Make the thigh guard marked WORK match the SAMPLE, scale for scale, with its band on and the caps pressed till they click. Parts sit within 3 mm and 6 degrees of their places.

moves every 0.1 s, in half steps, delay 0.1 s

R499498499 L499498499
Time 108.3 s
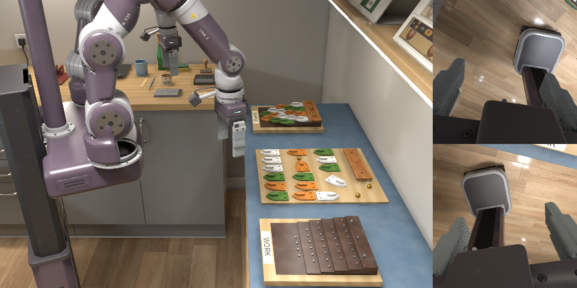C528 R506639505501600500537500407094e459533491 L452635644500600501536501407094e421534600

B501500503
B505500511
B511500523
B517501534
B522501544
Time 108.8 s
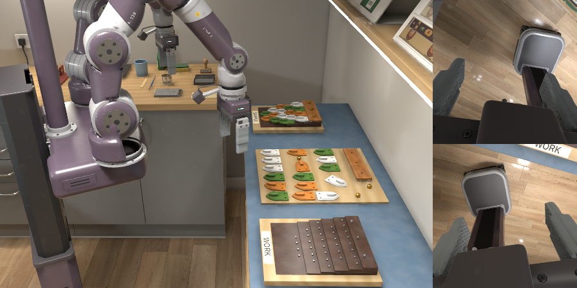C528 R509639510501600500541500409094e462533494 L448634647500600501541501409094e420534602

B526501553
R501500501 B530502562
B533502569
B535502574
B537503577
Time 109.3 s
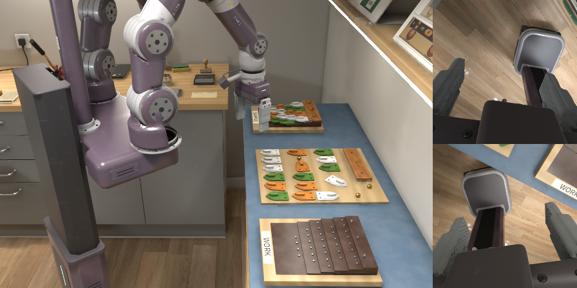C528 R524639546500600500563500422094e483533519 L432635663500600501562501422094e415534612

B538503579
B538503579
B537503577
B535503574
B533502569
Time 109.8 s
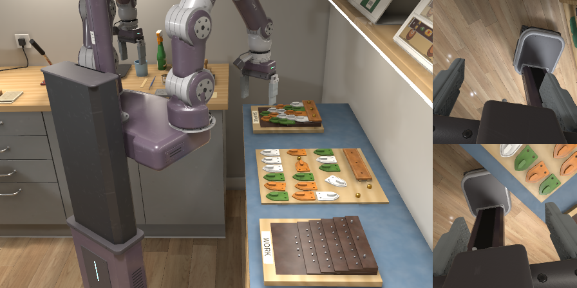C528 R530640586500600500581500441094e496533546 L410635675499600501581501441094e407534621

B530502562
B526501554
B522501545
B517501535
B511501524
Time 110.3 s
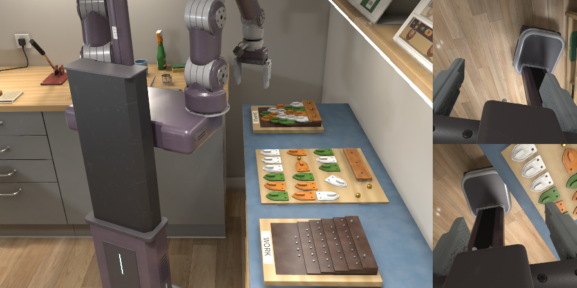C528 R526639619500600500592500460094e502533576 L390635680499600500591501460094e398534627

B506500512
hold
hold
hold
hold
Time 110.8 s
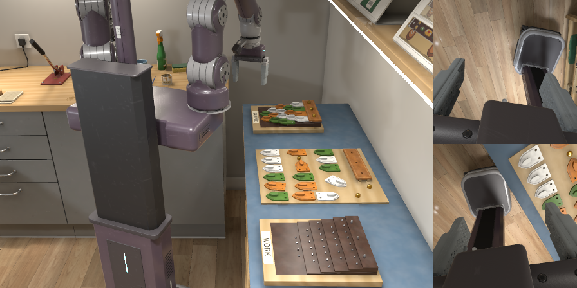C528 R525639622500600500592500462094e502533578 L388635680499600501592501462094e397534627

hold
hold
hold
hold
R500500497
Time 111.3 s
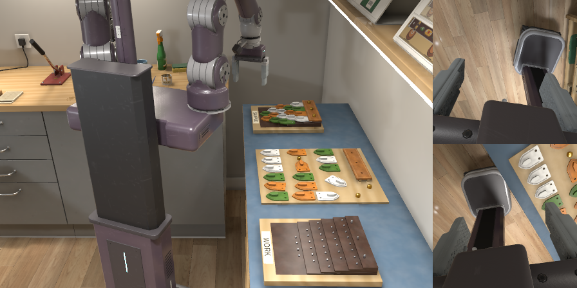C528 R525639622500600500592500462094e502533578 L388635680499600500592501461094e397534628

R500510497e500512500 L500510497e500512500
R500526497e500528500 L501528499e500530500
R500542497e500542500 L501542499e500542500
R501548499e501546501 L499546499e499544501
R501546499e501544501 L500544497e499544501
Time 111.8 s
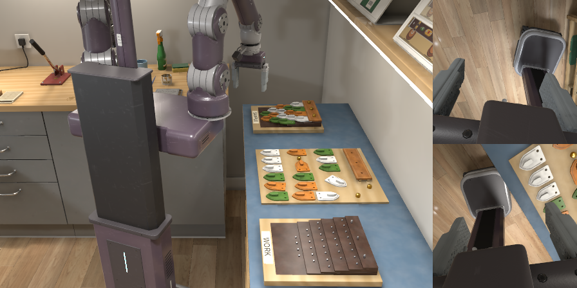C528 R525647622500600500592500462094e503538579 L388642680499600500592501461094e397540628

R500536497e498540496 L500536497e500540497
R500520497e497528494 L500520497e501528496
hold
hold
hold
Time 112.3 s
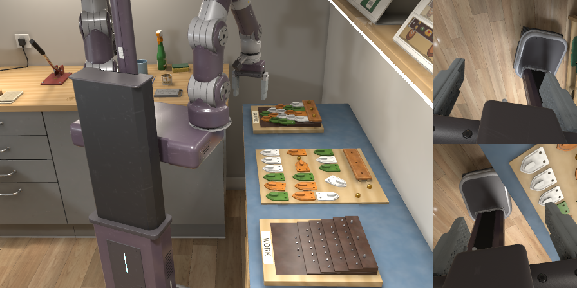C528 R525653622500600500592500462094e502547578 L388648680499600501592501462094e397548627

hold
hold
R518516495500500500468
R541534492500504500500
R561550491500522500500
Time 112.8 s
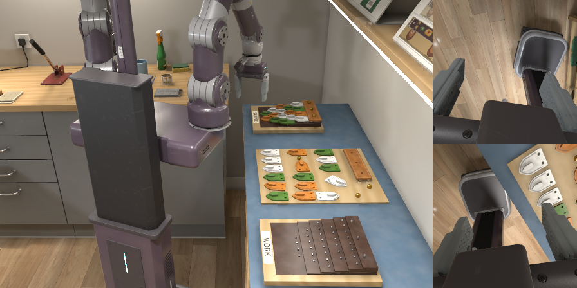C528 R528655622500600500592500462070e503547579 L387648680499600501592501461094e397548628

R572560490500542500500
R575562490501556499500
R573560489501564499500
R570558489500566497500
R568556489500568497500
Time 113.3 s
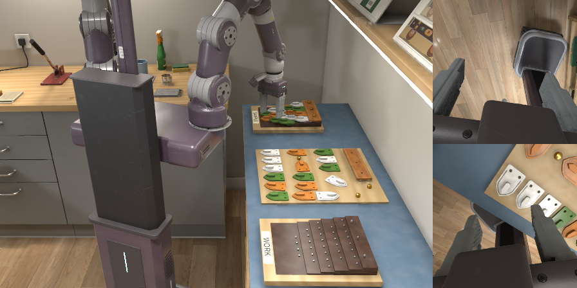C528 R547671620499600500566501425062e519556589 L388648680499600501592501461094e397548628

R566556491500568497500
R566558491500566497500
R566566491500562497500
R561570491500556497500
R538566494501540499500
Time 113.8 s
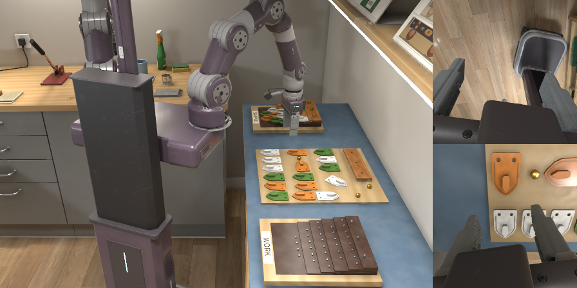C528 R565688618499600500513500401062e535570594 L388648680499600501592501461094e397548627

R514554497501522499500
R501530496
hold
hold
hold
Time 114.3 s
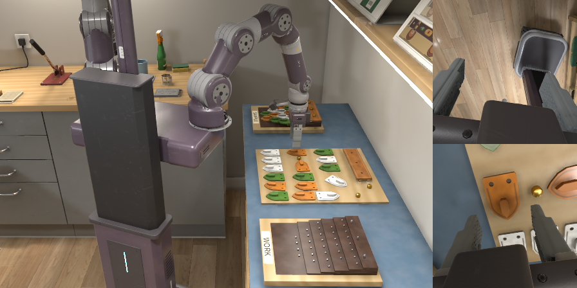C528 R568698617500600500498500400062e541580596 L388648680499600501592501462094e397548627

hold
hold
R500518500500500500468
R500536500
R500542500
R500534500
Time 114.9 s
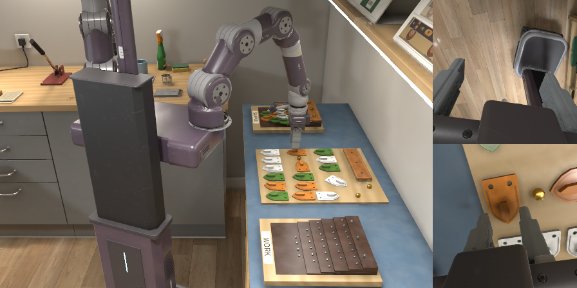C528 R568703618499600500498500400030e543585598 L388648680499600501592501461094e397548627

R501522499
R500512497
R497506497
hold
hold
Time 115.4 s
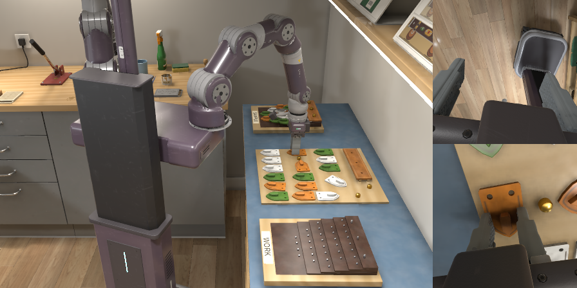C528 R568708618500600500498500400030e544588598 L388648680499600501592501461094e397548627

R499498499500500500470
hold
R500500497
hold
hold
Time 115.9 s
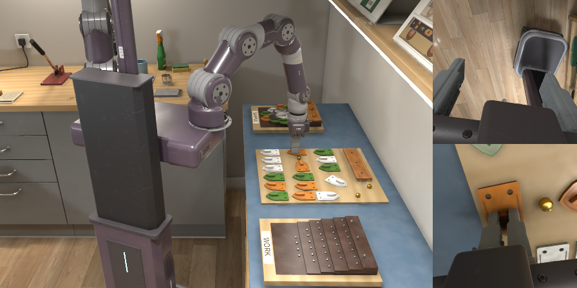C528 R568708618500600500498500400011e544588598 L388648680499600501592501461094e397548627

R499500499
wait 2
R499470499
R498438496
R496418477
R491416454
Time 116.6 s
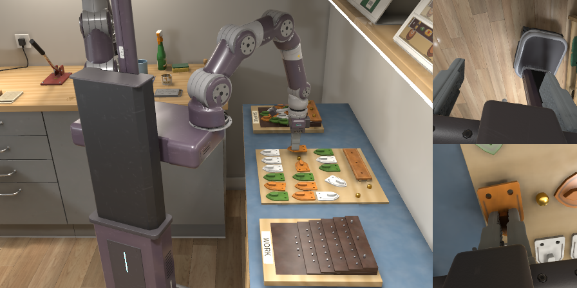C528 R568702618500600500498500400011e542583597 L388648680499600500592501461094e397548627

R483442424
R480474402
R479492390
R479496388
R476498388
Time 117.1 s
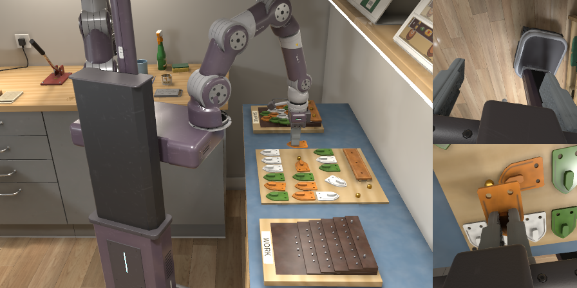C528 R564690597500600501499501400011e539569582 L388648680499600500592501462094e397548627

R476498388499502499500
R476498388
R476498388
R476498388
R479498388
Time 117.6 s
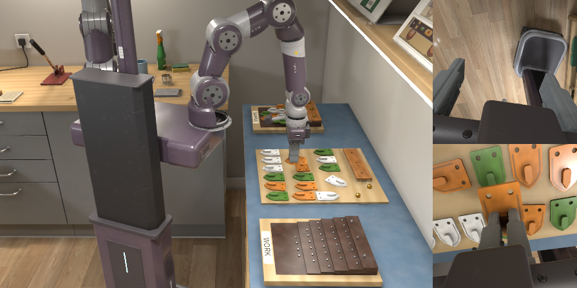C528 R559690567501600501498501400011e539565564 L388648680499600500592501462094e397548628

R479498388
R476498388
R476500388
R478500389
R479500388
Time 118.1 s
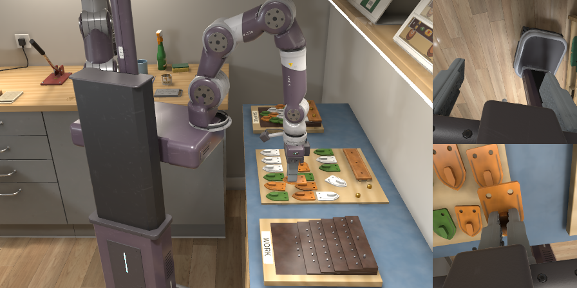C528 R553690538501600501498501400011e537565542 L388648680499600500592501462094e397548628

R479498388499502501500
R479498388
R476500388
R476500388
R479500388
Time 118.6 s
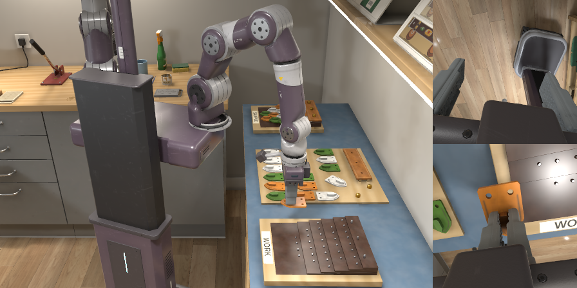C528 R548690508500600501497501400011e530567522 L388648680499600501592501462094e397548628

R479502388
R479508393
R484528411
R488548437
R493550466
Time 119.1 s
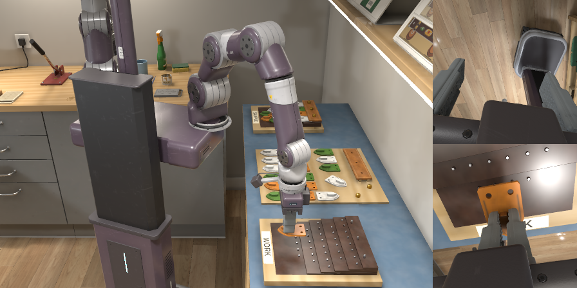C528 R543692480500600501497501400011e524574507 L388648680499600501592501462094e397548628

R498540490
R499520501
R499506501
hold
hold
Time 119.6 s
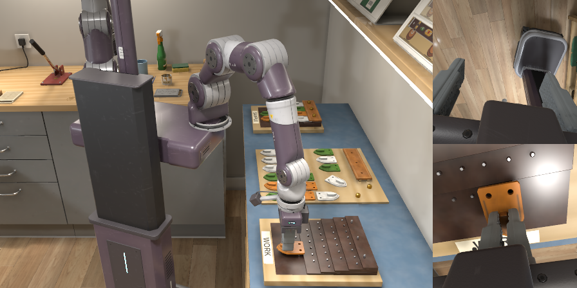C528 R542701476500600500497500400011e525582502 L388648680499600501592501461094e397548628

hold
hold
R497500500
R494504497
R494506497
R499506499
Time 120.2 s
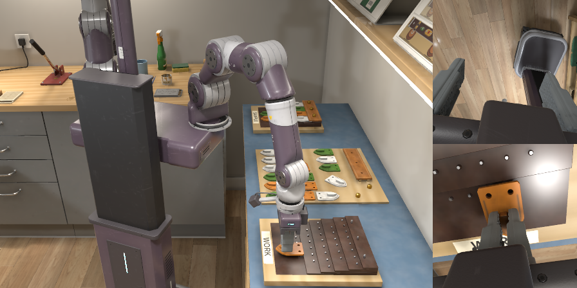C528 R541702475500600500497500400011e525582501 L388648680499600501592501461094e397548628

R499506501
R500508503
R499508501
R499508501
hold
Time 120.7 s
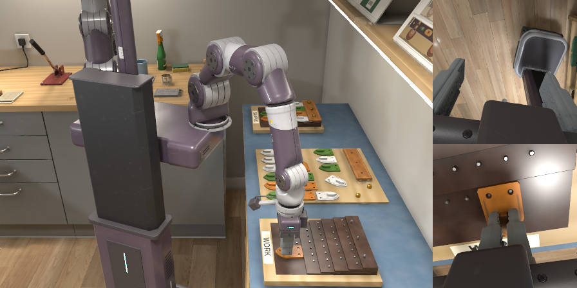C528 R541704475500600500497500400011e526584500 L388648680499600501592501461094e397548628

hold
hold
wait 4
R500498503500500500519
hold
hold
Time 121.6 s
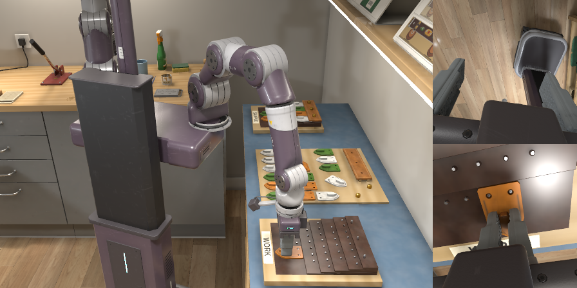C528 R541705475500600500497500400028e526584500 L388648680499600501592501461094e397548628

hold
R499482501
R500454500
R499434516
R499428548
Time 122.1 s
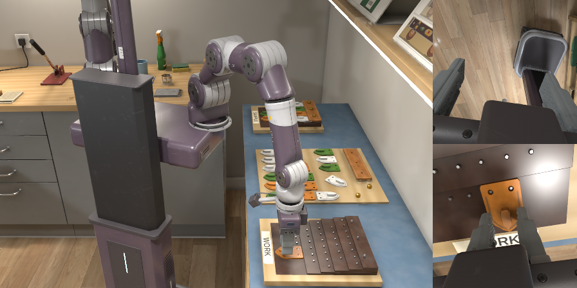C528 R541700475500600500497500400030e525581502 L388648680499600501592501462094e397548628

R500444579500500500532
R499472600
R500492612501498501500
R498498613
R498498613
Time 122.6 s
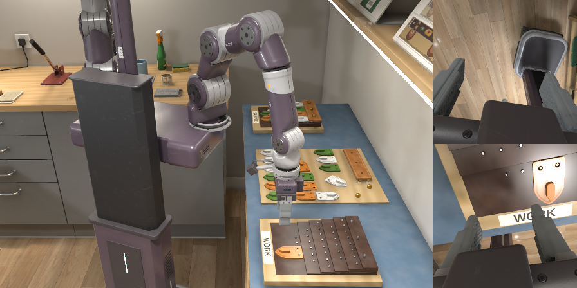C528 R541689496500600499497499400062e525567517 L388648680499600501592501462094e397548628

R498498613
R498498613501498499500
R498498613
R497502612e513498575 Le501500501
R498510608e504508581 Le499500501
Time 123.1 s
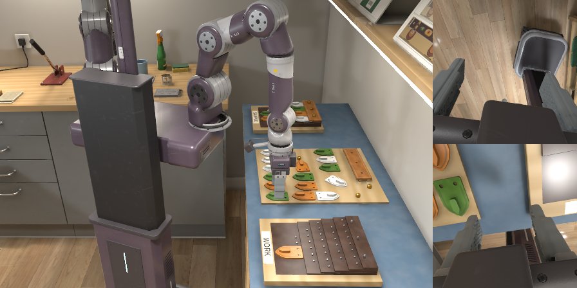C528 R541689527500600499498499400062e529563534 L388648680499600501592501462094e397548627

R499522584
R500538547e531536531
R503536517e530536509 Le500498503
R506518503
hold
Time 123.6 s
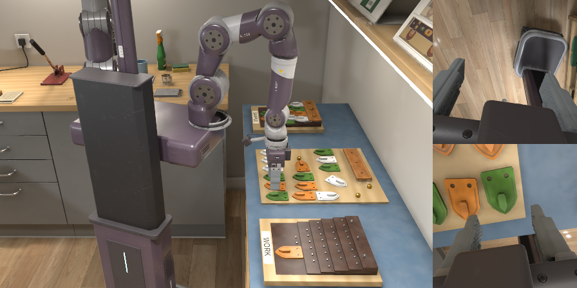C528 R541697545500600500498500400062e538570546 L388649680499600500592501461094e397548628

hold
hold
hold
hold
hold
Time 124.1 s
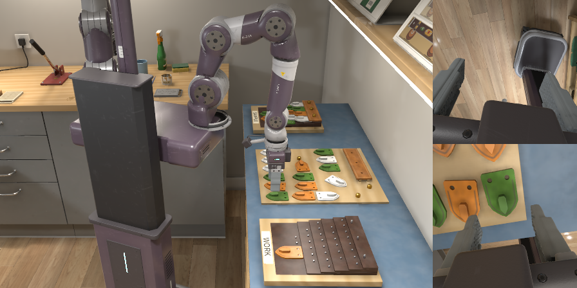C528 R541697545500600500498500400062e538570546 L388648680499600501592501461094e397548628

R500500497
hold
R499498499
hold
R500502500500500500468
R503520503
R503538506
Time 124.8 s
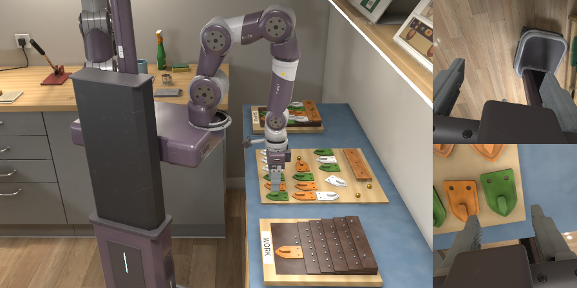C528 R541697545500600500498500400060e538571545 L388648680499600501592501461094e397548628

R502542504
R501534501500502500500
R500524500
R499514499
hold
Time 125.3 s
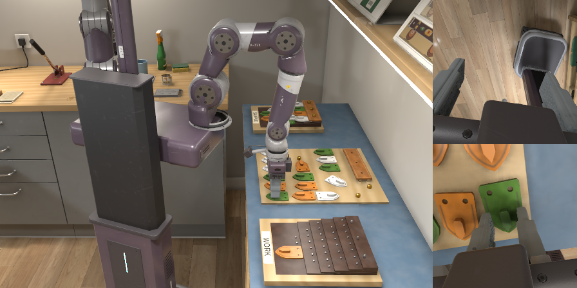C528 R542707546500600500497500400030e544580545 L388648680499600501592501461094e397548628

R500500500
hold
R500500500500500500470
hold
hold
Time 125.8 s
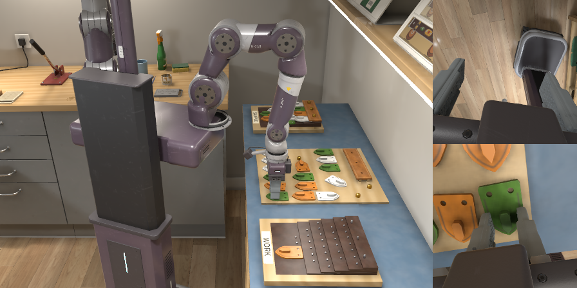C528 R542708546500600500497500400011e545581545 L388648680499600501592501461094e397548628

hold
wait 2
R499470499
R498438496
R496420480
R497418459
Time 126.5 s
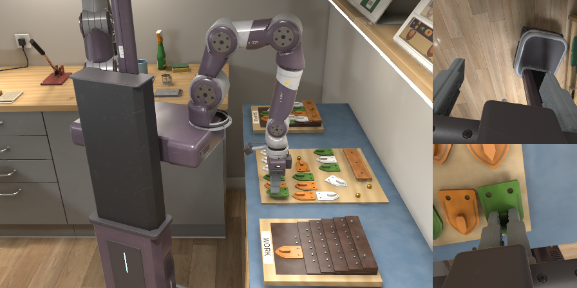C528 R542699545500600500498500400011e538570545 L388648680499600501592501462094e397548628

R498444429e442452460
R501476405e460486443
R502492392e468500432
R503496385e474506432
R497500385e479510434
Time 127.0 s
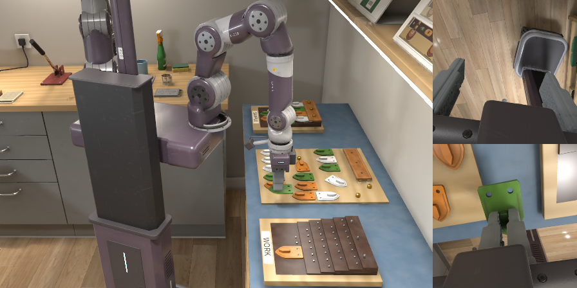C528 R542689526500600501497501400011e528564533 L388648680499600501592501462094e397548627

R496500387e481514438
R499500387e484518441
R499508390e488526442
R498532414
R498554441
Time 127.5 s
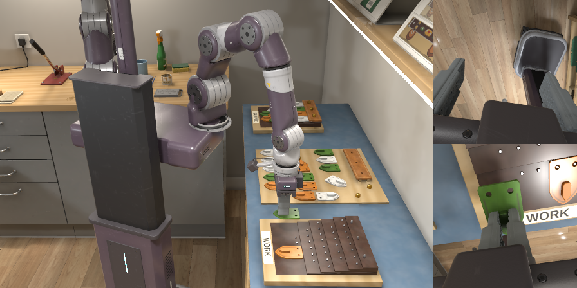C528 R542690496500600501497501400011e524569516 L388648680499600501592501462094e397549627

R499552469
R498538490499502499500
R499520501
hold
R499500501
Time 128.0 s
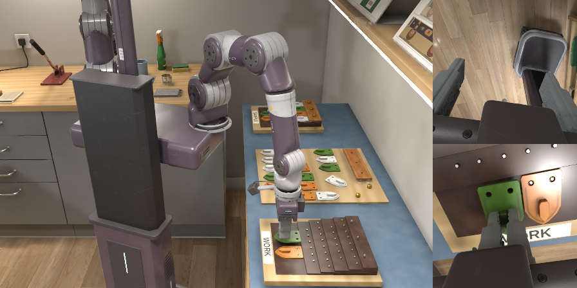C528 R541701487500600500497500400011e526579508 L388648680499600501592501462094e397549627

hold
hold
R500504500
R500510503500498500500
R500512503
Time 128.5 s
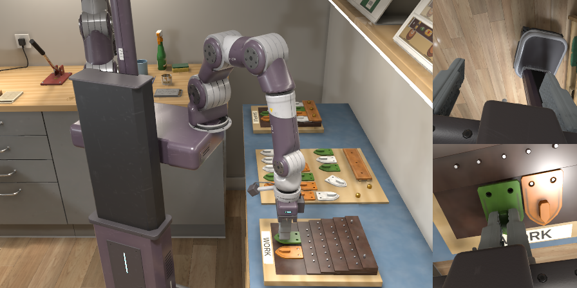C528 R541703488500600500497500400011e527580508 L388648680499600501592501462094e397549627

R499510501
R500508500
R500506500
R500504500
hold
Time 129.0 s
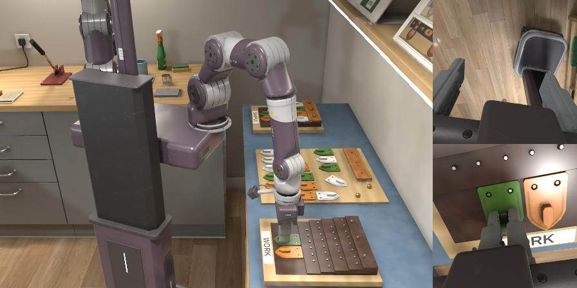C528 R541704488500600500497500400011e527582507 L388648680499600501592501462094e397549627

hold
R500502500
R500500500500500500519
R500498500
hold
R499498501
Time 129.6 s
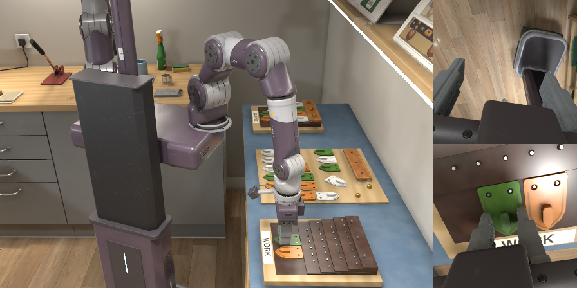C528 R542704488500600500497500400030e527582507 L388648680499600501592501462094e397549627

R499494501
R499468501
R500442506
R500432533
R499438565500500500532 L499500501
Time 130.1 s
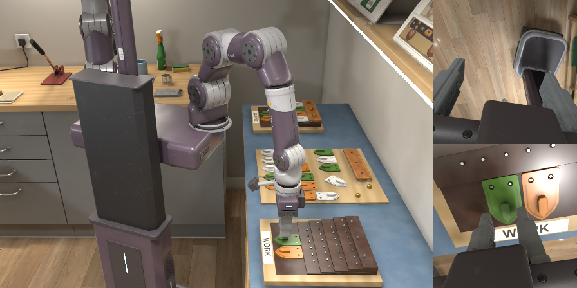C528 R542696489500600500497500400030e525576510 L388648680499600501592501462094e397549627

R499460592
R499484606
R500496612
R498500613
R500500612
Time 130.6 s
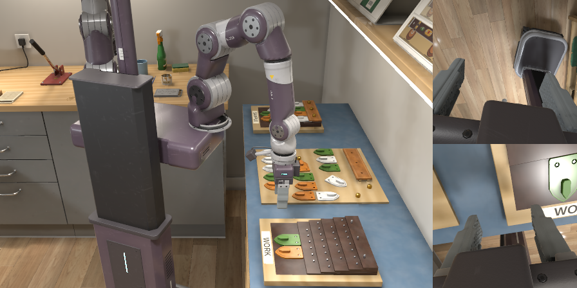C528 R542689515500600499497499400062e526566526 L388648680499600501592501462094e397549627

R500500612
R498500610e510496575 Le500498500
R498498608e500498576 Le499496501
R499498600e501498575
R501498596e503500573
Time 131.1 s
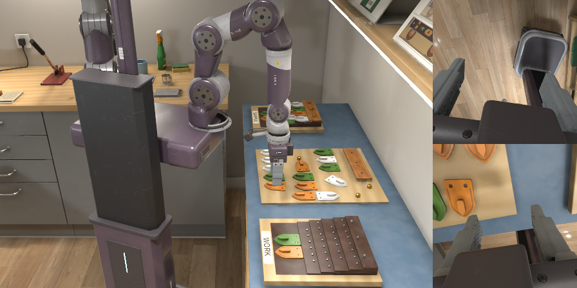C528 R542689544501600499497499400062e529564545 L388648680499600501592501462094e397548627

R500498593e497500574
R502498592e487502573
R503504593e470510570 Le500500500
R503512590e477520566
R501530564e497534547 Le500498500
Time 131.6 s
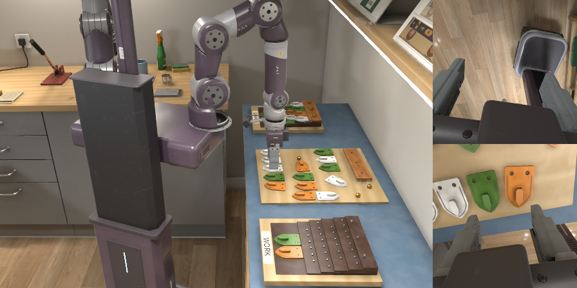C528 R542691572500600499497499400062e529566568 L388648680499600501592501461094e397548627

R500544530e507546525 Le500498500
R500532508e504532507
Re499512501
R500498500500500500500
R499498499
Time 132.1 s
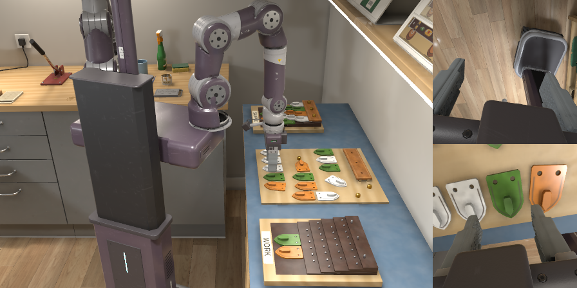C528 R542698576500600500498500400062e531572572 L388648680499600501592501461094e397548628

hold
hold
R503520494500498500468e500522494 Le499500501
R504540490e508540494 Le499500501
R503542491500498500500
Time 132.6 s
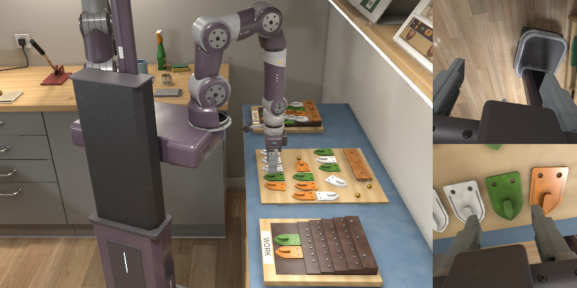C528 R542701576500600500498500400062e531574572 L388648680499600500592501461094e397548628

R500534494
R500524497
R499514499
hold
R499500499
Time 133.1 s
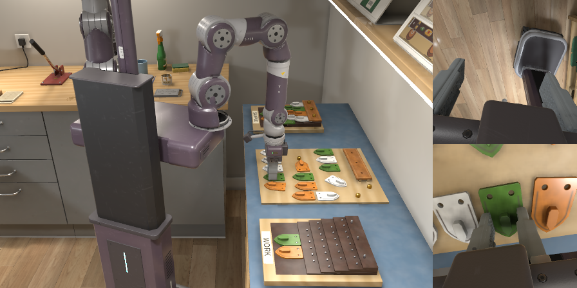C528 R543708575500600500499500400030e535582572 L388648680499600501592501461094e397548628

hold
R499500499500500500470
hold
hold
hold
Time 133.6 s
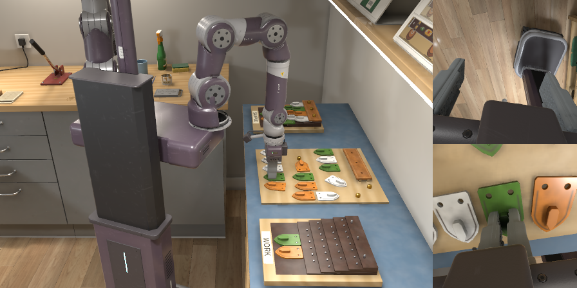C528 R543708575500600500499500400011e535582572 L388648680499600501592501461094e397548628

hold
hold
R499470499e473474491
R500438494e450448481
R501418479e451430468 Le500498503
R501416458e465428459 Le500502500
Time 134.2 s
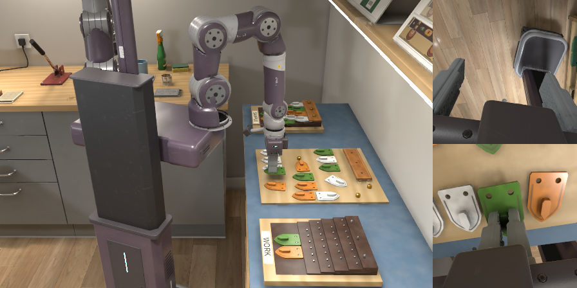C528 R543700574500600500499500400011e529576570 L388648680499600500592501462094e397548628

R505442430e487448450 Le501502496
R505474409e499474442
R508494401e503492438
R508498398e502500436
R505498395497502500500e499502434
